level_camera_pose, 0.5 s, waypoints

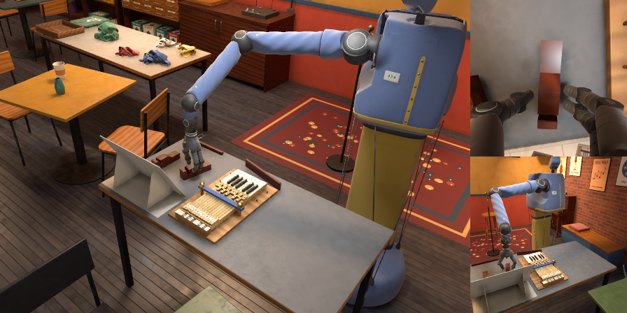R -195 1230 1790, 0 100 0, 60 0 -80, 54, tips 0 -39 177, 15 37 178, -15 37 178. Base. Camera 1293, 1 55 84, 100 -2 0
R451808698500600500560500420054t500500500i500500500m500500500 B500500500

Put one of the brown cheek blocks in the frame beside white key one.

R451808698500600500560500420041t500507500i500493500m500494500
